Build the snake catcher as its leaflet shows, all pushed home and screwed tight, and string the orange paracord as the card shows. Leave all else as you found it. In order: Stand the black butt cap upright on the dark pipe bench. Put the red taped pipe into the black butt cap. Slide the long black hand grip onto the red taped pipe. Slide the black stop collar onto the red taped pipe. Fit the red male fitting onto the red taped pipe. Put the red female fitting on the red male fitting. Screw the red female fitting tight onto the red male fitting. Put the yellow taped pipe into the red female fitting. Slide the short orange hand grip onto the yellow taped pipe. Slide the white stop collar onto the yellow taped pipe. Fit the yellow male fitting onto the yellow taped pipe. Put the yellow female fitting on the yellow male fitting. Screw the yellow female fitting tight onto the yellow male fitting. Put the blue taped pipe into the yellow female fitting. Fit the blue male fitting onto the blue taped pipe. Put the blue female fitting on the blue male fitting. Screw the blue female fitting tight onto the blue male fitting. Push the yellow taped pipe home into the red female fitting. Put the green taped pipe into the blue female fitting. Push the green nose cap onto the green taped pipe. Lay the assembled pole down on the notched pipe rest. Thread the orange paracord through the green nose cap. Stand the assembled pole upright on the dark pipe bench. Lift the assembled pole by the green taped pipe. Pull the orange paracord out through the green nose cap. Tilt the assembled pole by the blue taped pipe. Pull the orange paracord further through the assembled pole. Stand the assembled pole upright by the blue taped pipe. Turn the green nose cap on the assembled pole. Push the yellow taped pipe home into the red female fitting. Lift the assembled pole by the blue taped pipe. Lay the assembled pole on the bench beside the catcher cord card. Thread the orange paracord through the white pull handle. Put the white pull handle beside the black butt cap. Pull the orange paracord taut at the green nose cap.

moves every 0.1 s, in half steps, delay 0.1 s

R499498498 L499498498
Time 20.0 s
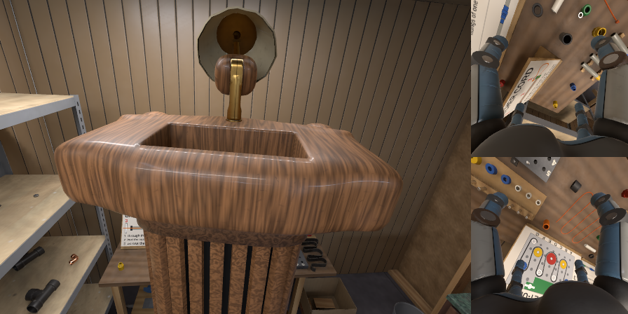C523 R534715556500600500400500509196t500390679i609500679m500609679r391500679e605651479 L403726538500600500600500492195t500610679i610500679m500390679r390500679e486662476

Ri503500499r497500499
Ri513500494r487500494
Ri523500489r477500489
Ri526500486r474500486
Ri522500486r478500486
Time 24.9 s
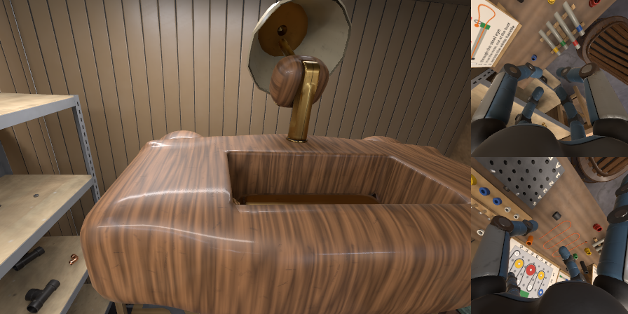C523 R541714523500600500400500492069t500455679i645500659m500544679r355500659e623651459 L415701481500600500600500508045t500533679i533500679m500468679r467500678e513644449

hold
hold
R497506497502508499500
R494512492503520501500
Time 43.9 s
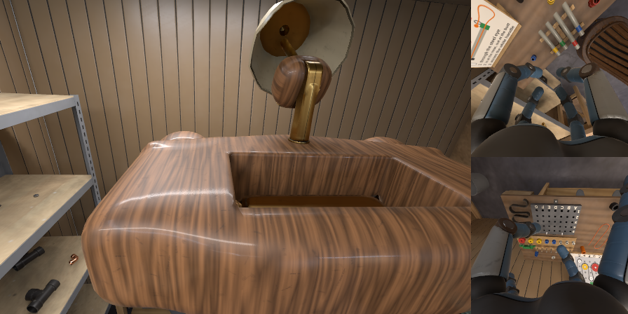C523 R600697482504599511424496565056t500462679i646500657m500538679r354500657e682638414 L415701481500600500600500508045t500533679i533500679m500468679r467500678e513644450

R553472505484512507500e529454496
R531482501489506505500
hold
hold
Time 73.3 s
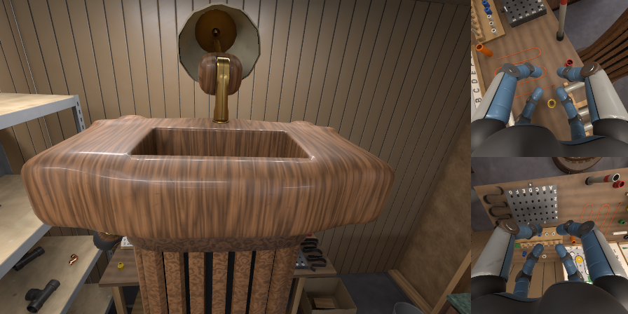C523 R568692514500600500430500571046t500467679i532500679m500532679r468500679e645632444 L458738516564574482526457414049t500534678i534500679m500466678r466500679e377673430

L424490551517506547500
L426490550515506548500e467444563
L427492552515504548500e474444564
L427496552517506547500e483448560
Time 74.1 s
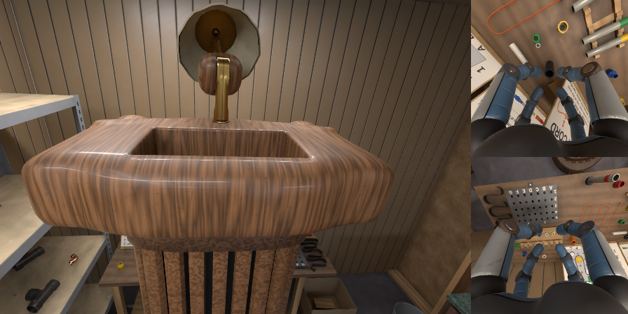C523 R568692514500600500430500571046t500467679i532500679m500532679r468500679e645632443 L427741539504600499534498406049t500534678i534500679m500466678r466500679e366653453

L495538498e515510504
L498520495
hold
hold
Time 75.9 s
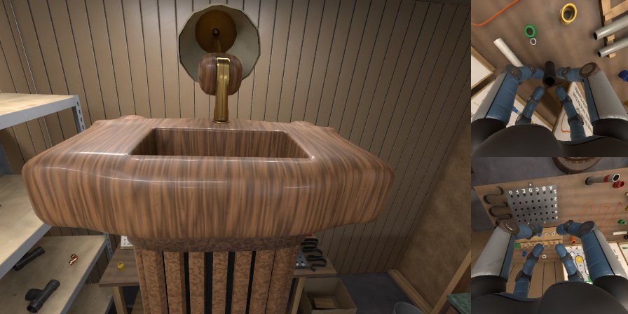C523 R568692514500600500430500571046t500467679i532500679m500532679r468500679e645632443 L425758540500600500533500406043t500532678i529500677m500470677r470500677e372657454

L499518498502498499500
L499508498
hold
hold
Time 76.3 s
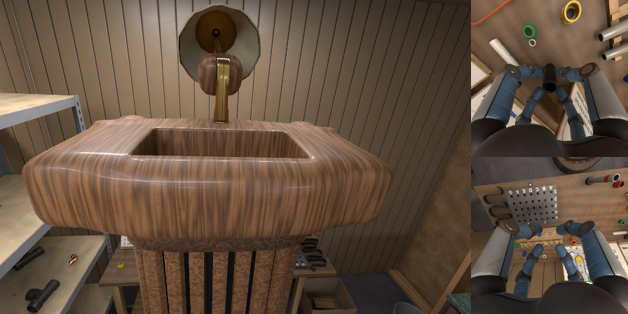C523 R568692514500600500430500571046t500467679i532500679m500532679r468500679e645632443 L425762540500600500534500406046t500533679i532500679m500467679r467500679e374658455

hold
Lt500495500i495500500m500505500r505500500
hold
Lt500494500i495500500r506500500
L497498497t500494500i495500500m500505500r506500500
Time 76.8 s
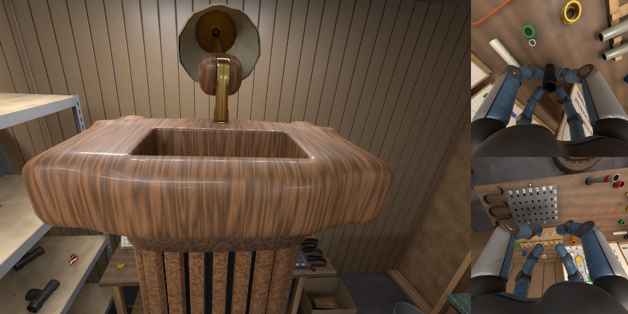C523 R568692514500600500430500571046t500467679i532500679m500532679r468500679e645632443 L425762540500600500534500406038t500529679i529500679m500471679r471500679e374658455

Lt500495500i495500500m500505500r506500500
Lt500494500i495500500m500505500r506500500
Lt500494500i494500500m500505500r506500500
Lt500494497i491500496m500508496r509500495
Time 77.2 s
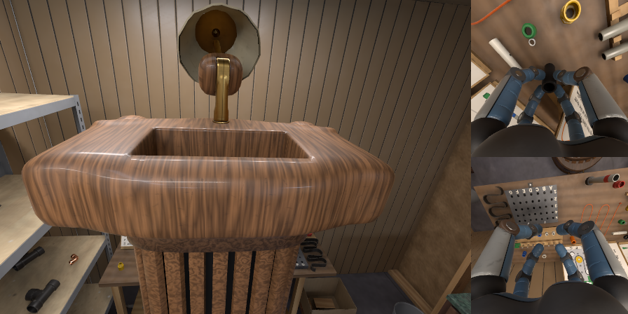C523 R568692514500600500430500571046t500467679i532500679m500532679r468500679e645632443 L425762540500600500534500406029t500523680i525500680m500475680r476500680e373658454

Lt500484490i477500486m500523486r524500485
L499500498t500475483i464501475m500536475r536500474
Lt500474482i462501472m501538473r538500472
Lt500475483i464501474m501537474r538499473
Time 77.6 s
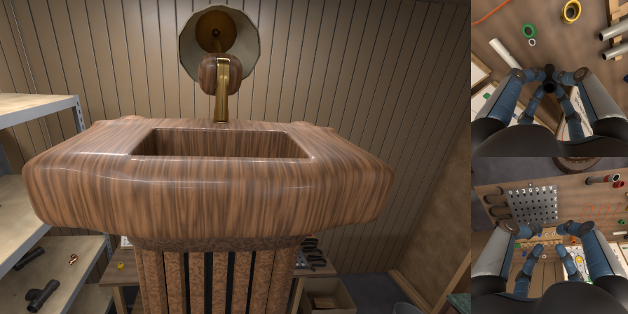C523 R568692514500600500430500571046t500467679i532500679m500532679r468500679e645632443 L425762540500600500534500406025t500521678i522499678m499477678r478501679e373658454

L498496496m502536475
L498480496
L499460498t500476484i465502475
L499434498500502500500
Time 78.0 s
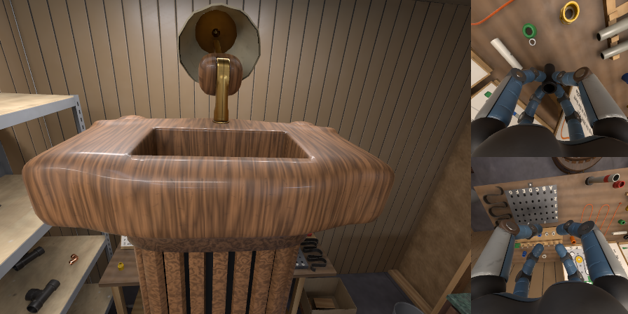C523 R568692514500600500430500571046t500467679i532500679m500532679r468500679e645632443 L425759540500600501534501406024t500521678i522499678m499477678r478501678e373658454

L503412497e474470511
L517404488498506501500e476466515
L534408478497512499500e483470516
L555422467497518499500e493478518
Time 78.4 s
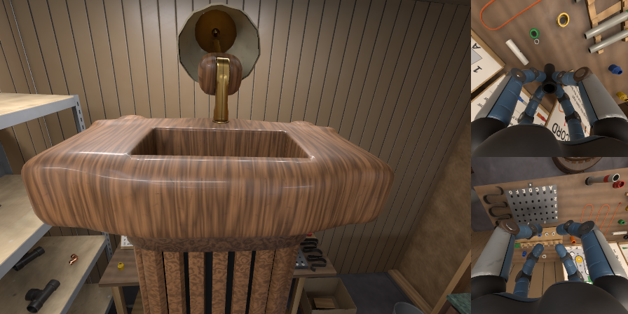C523 R568692514500600500430500571046t500467679i532500679m500532679r468500679e645632443 L427740538500600501530501405024t500521678i522499678m499477678r478501678e367652454

L572436459498524501500e503484523
L583448454498528501500e512490527
L585456451498528501500i465503475m503537474r538498473e518490531
L585460451497528499500e524492533
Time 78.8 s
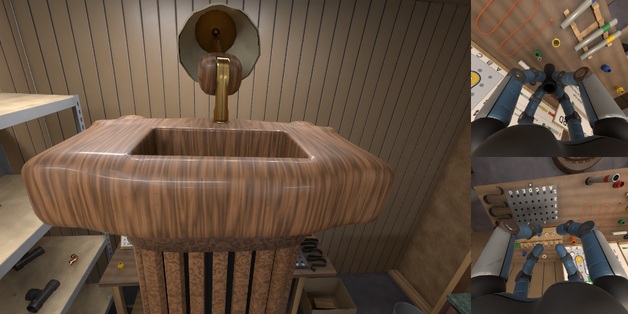C523 R568692514500600500430500571046t500467679i532500679m500532679r468500679e645632443 L443727530500600501512501401024t500521678i522499678m499477678r478501678e366649458

L585460451499530498500e527492536
L585460451499530498500e532492538
L585460451499528498500e538492542
L585460451498528501500e544490544
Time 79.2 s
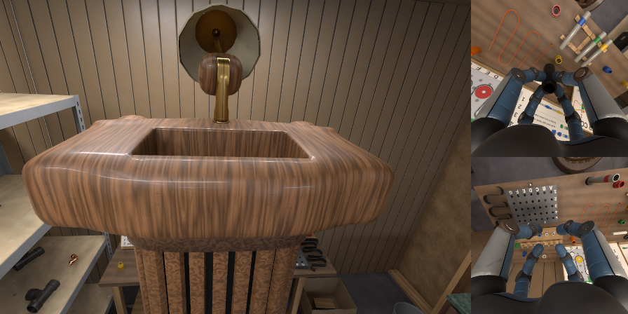C523 R568692514500600500430500571046t500467679i532500679m500532679r468500679e645632444 L463718519500600500490500401024t500521678i522499678m499477678r478500678e371647465

L585460451500528500500e549490546
L585460451499528498500e551490545
L585464451499528498500t500476485i465503475r538497473e557492545
L585468449500530500500e563492544
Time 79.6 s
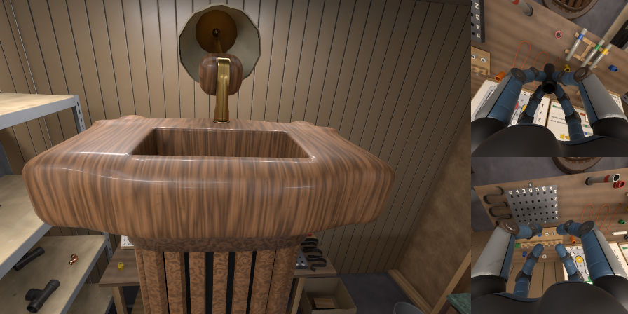C523 R568692514500600500430500571046t500467679i532500679m500532679r468500679e645632444 L482709509500600500469500405024t500521678i522499678m499477678r478500678e382645475

L586476448500530500500e572492543
L591484449499528498500e576494538
L589492449499528498500e578498533
L583502450499526498500e576500528
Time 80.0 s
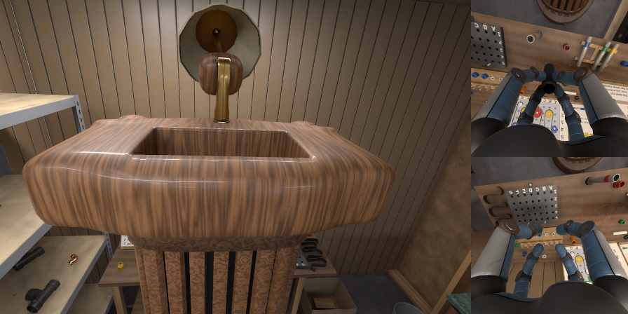C523 R568692514500600500430500571046t500467679i532500679m500532679r468500679e645632444 L502705498500600500448500415024t500521678i522499678m499477678r478500678e397643484

L573508457499524498500
L548516470499516498500
L523520483499508498500
L508514492
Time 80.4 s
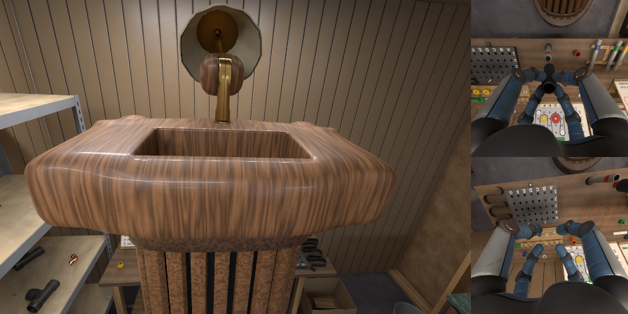C523 R568692514500600500430500571046t500467679i532500679m500532679r468500679e644632444 L517708490499600500436499423024t500521678i522499678m499477678r478500678e412644488

hold
L497500497502500499500
hold
L498498496
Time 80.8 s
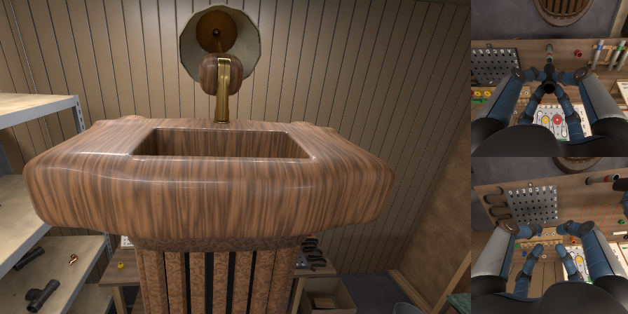C523 R568692514500600500430500571046t500467679i532500679m500532679r468500679e644632444 L517709489500600500435500424024t500521678i522499678m499477678r478500678e413645488

hold
hold
L498500495
L499502492
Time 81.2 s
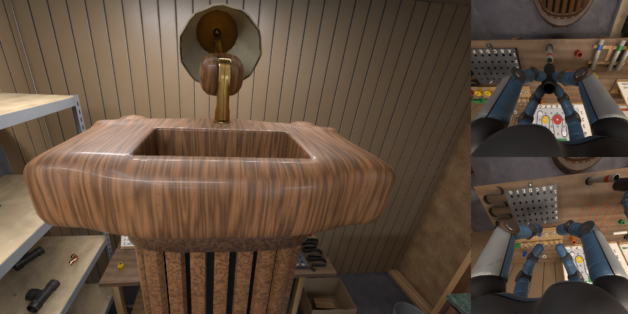C523 R568692514500600500430500571046t500467679i532500679m500532679r468500679e644632444 L517709489500600500435500424024t500521678i522499678m499477678r478500678e413645488

L498504490
L499504487
L499504487
L499504487
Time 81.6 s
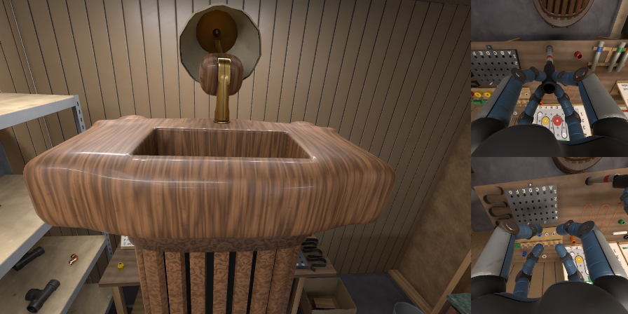C523 R568692514500600500430500571046t500467679i532500679m500532679r468500679e644632444 L517710487500600500435500424024t500521678i522499678m499477678r478500678e413646487

L499504487
L497504488
L498506490
L499508492t499476485i464504475m504537474r538496473
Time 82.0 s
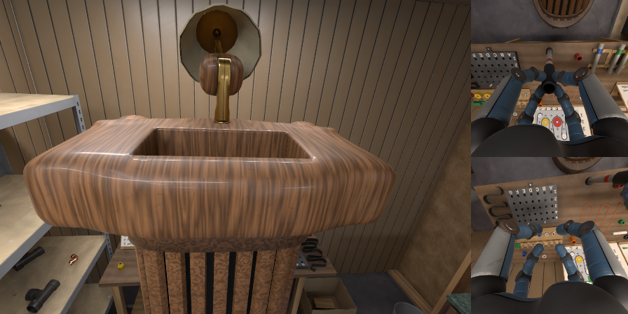C523 R568692514500600500430500571046t500467679i532500679m500532679r468500679e644632444 L517712485500600500435500424024t500521678i522499678m499477678r478500678e413647486

L498508495
L498508496
L499510498
L497510497
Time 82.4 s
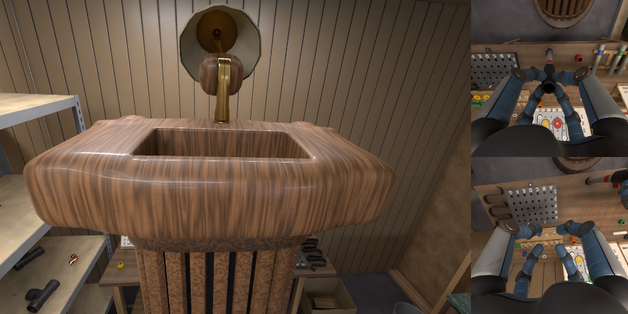C523 R568692514500600500430500571046t500467679i532500679m500532679r468500679e644632444 L517714485500600500435500424024t500521678i523500678m501477678r479499678e413648485

L497508497
Li464501475m501537474r537498473
hold
hold
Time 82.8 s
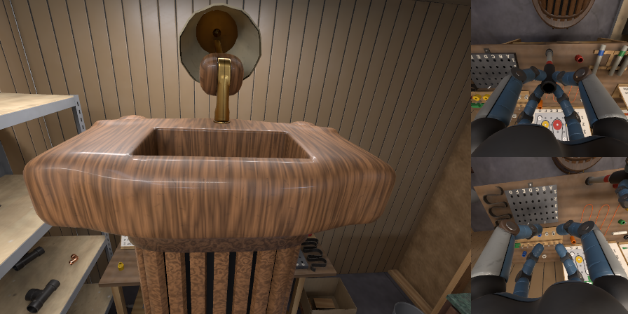C523 R568692514500600500430500571046t500467679i532500679m500532679r468500679e644632444 L517715485500600500435500424024t500521678i523500678m501477678r479499678e413648485

L499512498
L499528498m500537474r536499474e501502497
L497546497
L497560497
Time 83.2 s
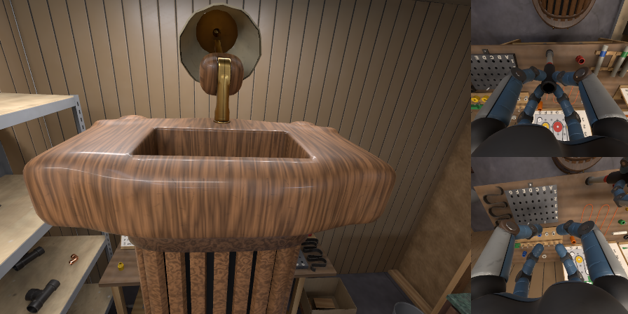C523 R568692514500600500430500571046t500467679i532500679m500532679r468500679e644632444 L518720485500600500435500424024t500521678i523500678m501477678r479499678e413649485

L498570496
L498574496e504520485
L497574499
L497574497i463501475m500537474r537499474
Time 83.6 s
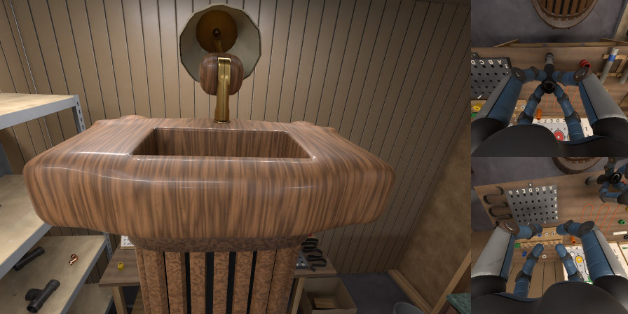C523 R568692514500600500430500571046t500467679i532500679m500532679r468500679e644632444 L517736485500600500435500424024t500521678i523500678m501477678r479499678e414654481

L497570497
L497564497e510516487
L498548496
L499532498
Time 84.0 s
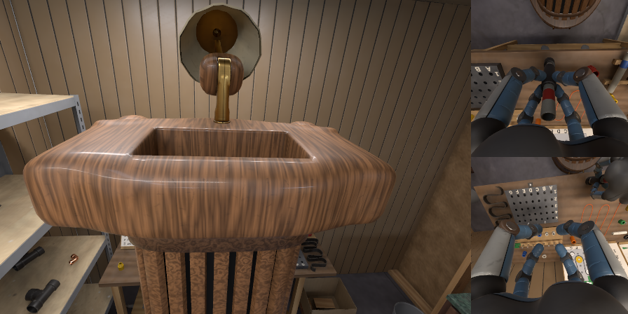C523 R568692514500600500430500571046t500467679i532500679m500532679r468500679e644632444 L517751485500600500435500424024t500521678i523500678m501477678r479499678e416658477

L499516498
hold
hold
Lt500477486i463500474m500537474r537499474
L498506496
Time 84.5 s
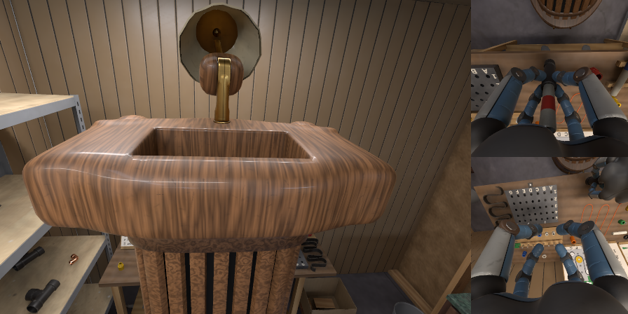C523 R568692514500600500430500571046t500467679i532500679m500532679r468500679e644632444 L517754485500600500435500424024t500521678i523500678m501477678r479499678e416660476

L498510496
L497514497
L498518496
L499520498t500475484i464500475m500536475r537500474
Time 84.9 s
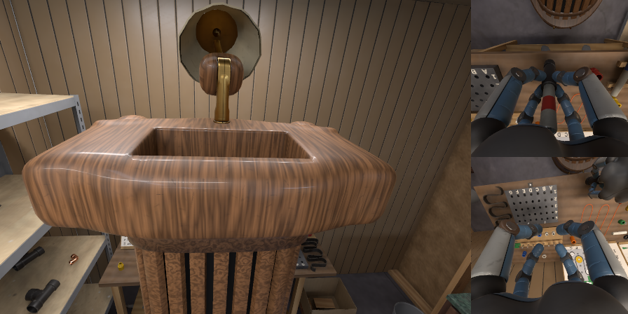C523 R568692514500600500430500571046t500467679i532500679m500532679r468500679e644632444 L517755485500600500435500424024t500521678i522500678m500477677r479500678e416660475

L499526498
L499530498
L500500500
L497498499
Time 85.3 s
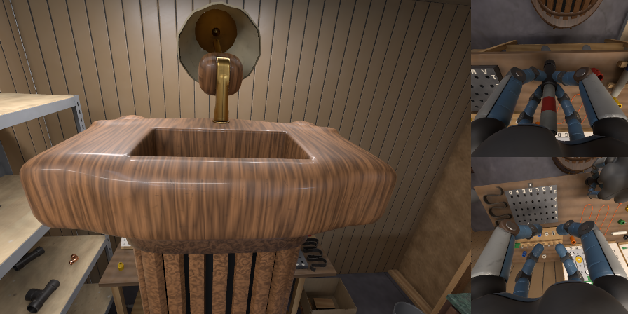C523 R568692514500600500430500571046t500467679i532500679m500532679r468500679e644632444 L517755485500600500435500424024t500521678i522500677m500478677r479500678e417660475

hold
hold
hold
hold
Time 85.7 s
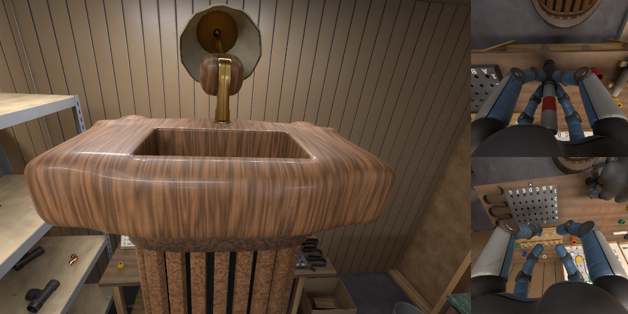C523 R568692514500600500430500571046t500467679i532500679m500532679r468500679e644632444 L518755485500600500435500424024t500521678i522499677m499478677r478501678e416660475

hold
hold
L499498498
hold
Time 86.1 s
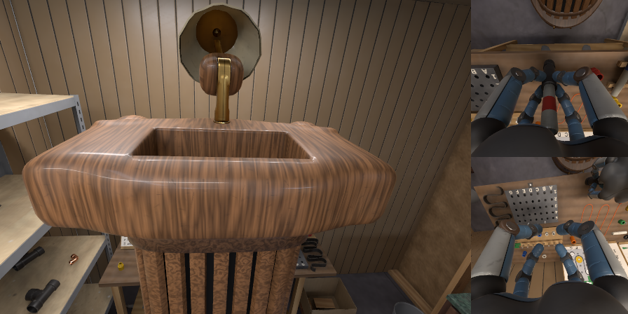C523 R568692514500600500430500571046t500467679i532500679m500532679r468500679e644632444 L517755485500600500435500424024t500521678i522499677m499478677r478501678e416660475

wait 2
L497500497t500481489i472501483m501528483r529499482
Lt500493497i490500495m501510495r511499495
L497502497t500501500i501500500m500499500r499500500
Lt500501500i501500500m500499500
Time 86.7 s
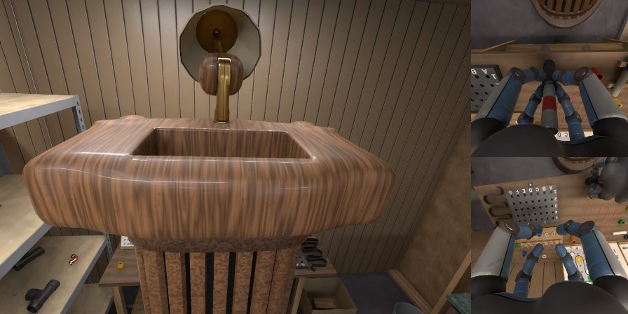C523 R568692514500600500430500571046t500467679i532500679m500532679r468500679e644632444 L517755485500600500435500424028t500523678i524499678m499476678r477501679e416660475

Lt500502500i501500500m500499500r499500500
Lt500502500i502500500m500499500r498500500
Lt500506500i505500500m500495500r493500500
Lt500511500i512501500m501487500r486499500
Lr489499500
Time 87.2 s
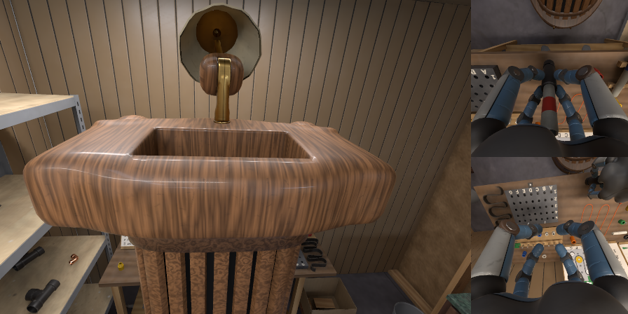C523 R568692514500600500430500571046t500467679i532500679m500532679r468500679e644632444 L517755485500600500435500424035t500527678i527499678m499473678r473501678e416660475

Li507501501m501493501
hold
hold
Lt500501500
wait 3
L498494496
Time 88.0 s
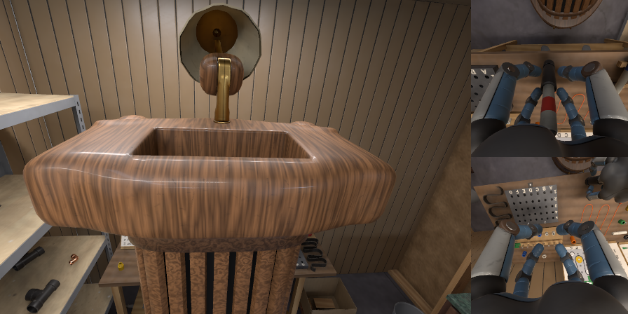C523 R568692514500600500430500571046t500467679i532500679m500532679r468500679e644632444 L517755485500600500435500424053t500536678i536500679m500464679r463500679e416660475

L498480496
L499460498
L497436499
L497414499e491472524
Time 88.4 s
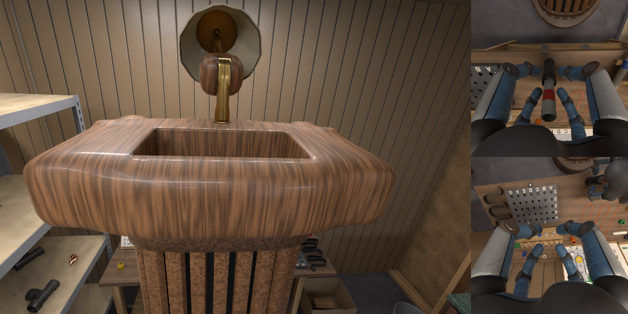C523 R568692514500600500430500571046t500467679i532500679m500532679r468500679e644632444 L517749485500600500435500424053t500536678i536500679m500464679r463500679e415659476

L494402501e492466530
L488400508e487466530
L469414525e473466523
L449432543e457464517
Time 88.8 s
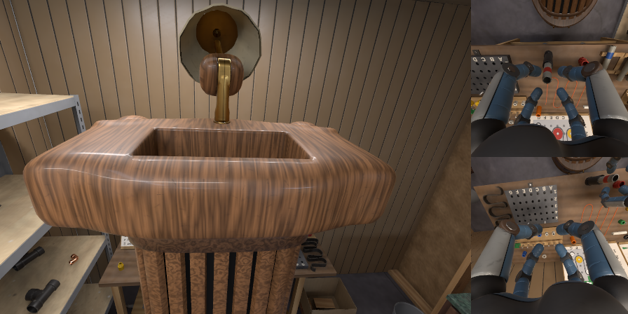C523 R568692514500600500430500571046t500467679i532500679m500532679r468500679e644632444 L514726488500600501435501424053t500536678i536500679m500464679r463500679e410651482

L432460559e445466509
L422486565e439472501
L419498569e441476496
L421502568e445478494
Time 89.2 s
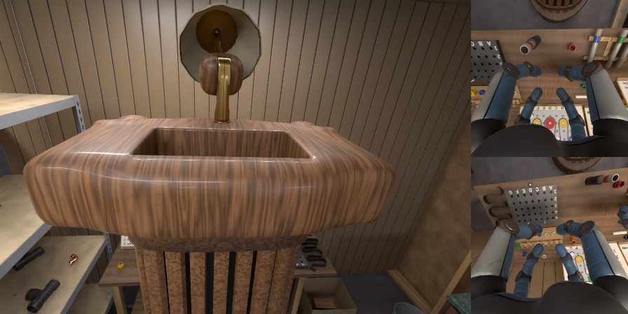C523 R568692514500600500430500571046t500467679i532500679m500532679r468500679e644632444 L498721502500600500435500424053t500536678i536500679m500464679r463500679e396645482

L423510567e451480493
L423516567e457482491
L425522566e462486488
L424530565e467488490
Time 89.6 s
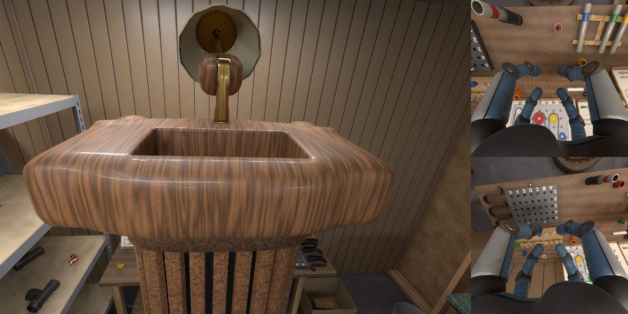C523 R568692514500600500430500571046t500467679i532500679m500532679r468500679e645632444 L484724516500600500435500424053t500536678i536500679m500464679r463500679e387642481

L424534565
L426534564
L427536563
L427536563
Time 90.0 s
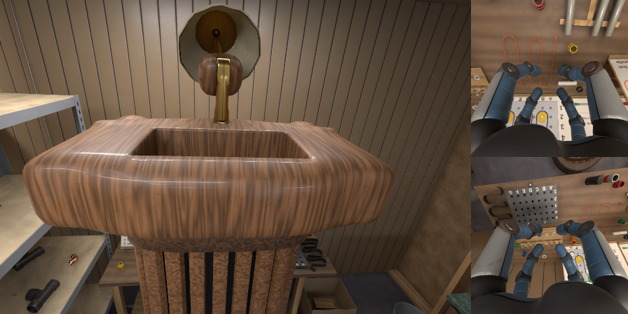C523 R568692514500600500430500571046t500467679i532500679m500532679r468500679e645632444 L468732531500600499435500424053t500536678i536500679m500464679r463500679e381640478

L427536563e494492501
L426536564e500492504
L426536564e504496505
L427536561e510500507
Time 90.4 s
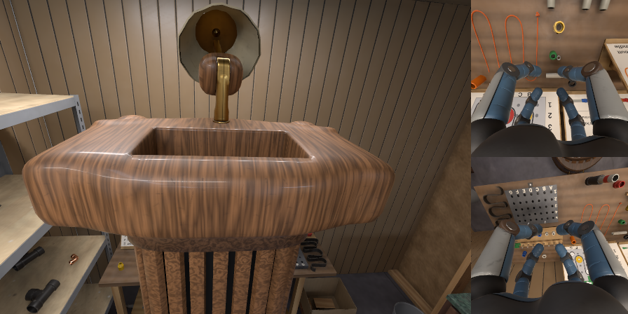C523 R568692514500600500430500571046t500467679i532500679m500532679r468500679e645632443 L451740546500600499435499424053t500536678i536500679m500464679r463500679e379639478

L427534563e516500511
L427536563e524502515
L428540560e534504518
L434544558e544506520
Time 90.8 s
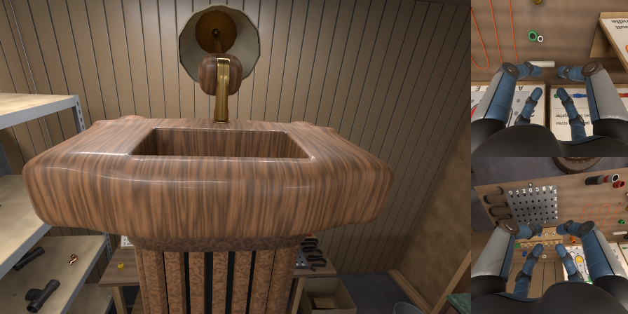C523 R568692514500600500430500571046t500467679i532500679m500532679r468500679e645632443 L434750563500600499435499424053t500536678i536500679m500464679r463500679e384639480

L446556546e557514520
L463568530e567522518
L482560513
L496544500
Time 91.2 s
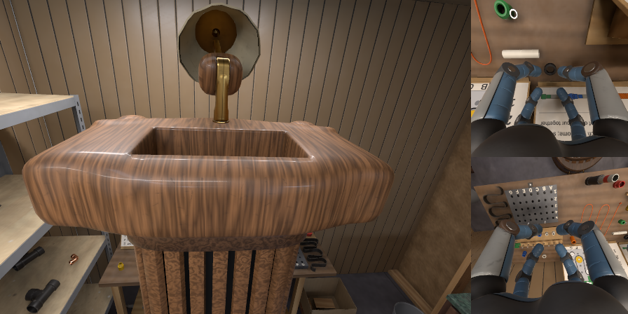C523 R568692514500600500430500571046t500467679i532500679m500532679r468500679e645632443 L425762571500600499435499424053t500536678i536500679m500464679r463500679e393641483

L500522496
hold
hold
hold
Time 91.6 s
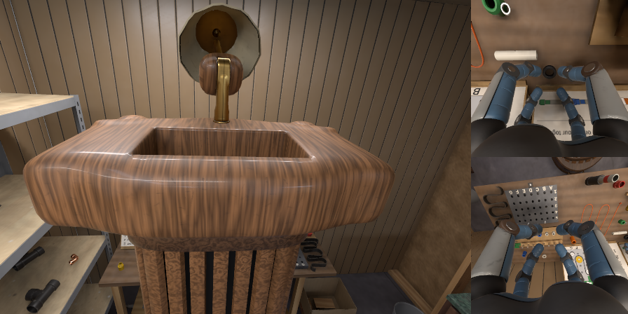C523 R568692514500600500430500571046t500467679i532500679m500532679r468500679e645632443 L425767571500600500435500424053t500536678i536500679m500464679r463500679e398644484

hold
hold
hold
L500498496
hold
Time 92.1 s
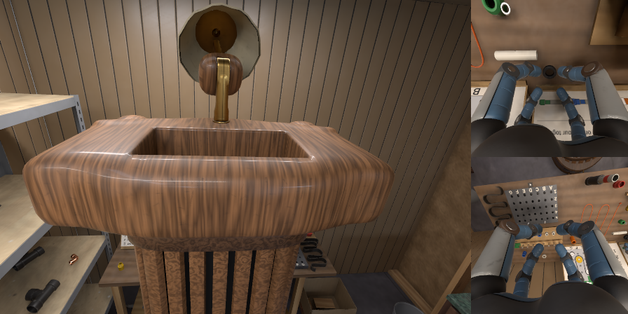C523 R568692514500600500430500571046t500467679i532500679m500532679r468500679e645632443 L425767571500600500435500424053t500536678i536500679m500464679r463500679e398644484

hold
hold
L499508498500496500500t500499500i499500500r501500500
L499520498500490500500t500494498i489500496m500510496r510500496
L501532497500484500500t500499500i498500500m500502500r502500500
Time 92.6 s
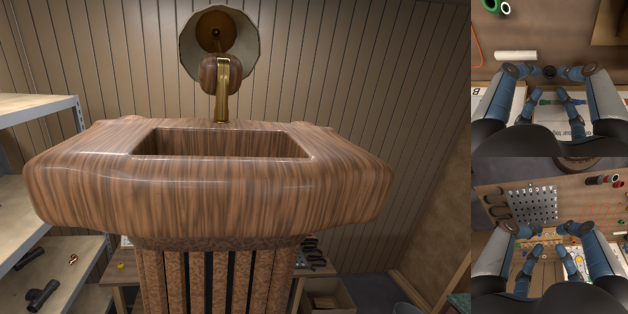C523 R568692514500600500430500571046t500467679i532500679m500532679r468500679e645632443 L425768571500600500436500423053t500536678i536500679m500464679r463500679e399644484

L499540498500480500500t500497499i493500498m500506498r506500498
L498536496500482500500t500488495i482500492m500517492r517500492
L498524496502488499500t500501500i499500500m500500501r500500501
L496510495503494501500t500493497i490500495m500510496r510500496
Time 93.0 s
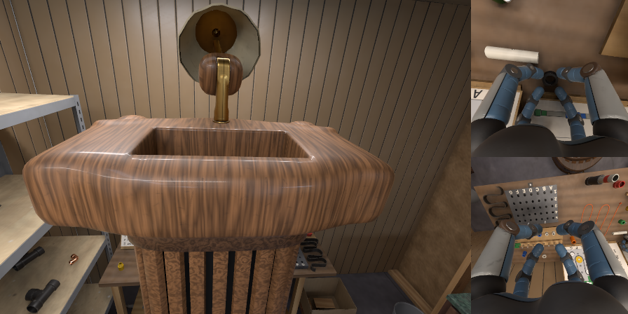C523 R568692514500600500430500571046t500467679i532500679m500532679r468500679e645632443 L426776571500600499447499415039t500530677i527500676m500472676r472500676e411647485

Lt500506504i511499505m500489506r490500506
L498502495t500503502i505499503m500497502r496500502
Lt500502501i501500502m500499501r500500501
Lt500503502i505500502m500495502r495500502
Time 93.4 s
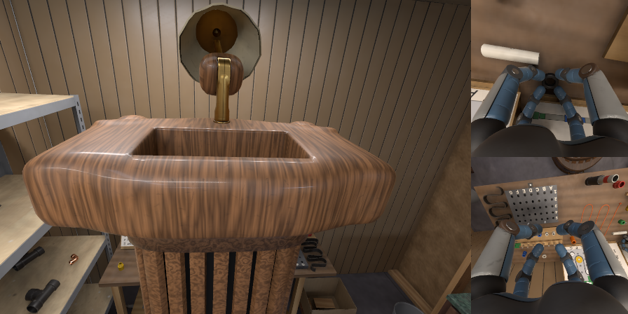C523 R568692514500600500430500571046t500467679i532500679m500532679r468500679e645632444 L425777571500600500449500414038t500530677i528500677m500472677r472500677e414648485

Lt500499502i499500502m500501502r501500502
Li499500502r501500502
Lt500497501m500502501
Lt500495500i495500500m500504500r505500500
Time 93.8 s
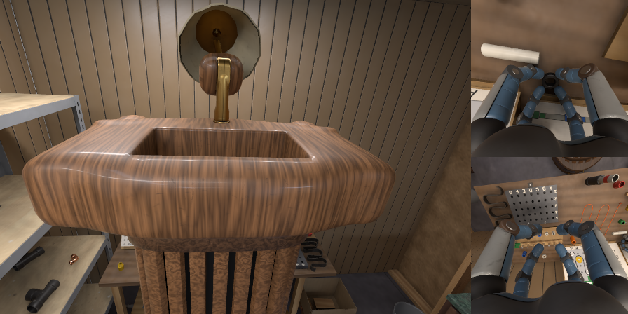C523 R568692514500600500430500571046t500467679i532500679m500532679r468500679e645632443 L425777571500600500449499414038t500530679i528500679m500472679r472500679e414648486

Lt500494500i495500500m500505500r505500500
Lt500495500i495500500m500505500r505500500
Lt500498499i498500499m500501499r502500499
Lt500496497i493500496m500506496r506500496
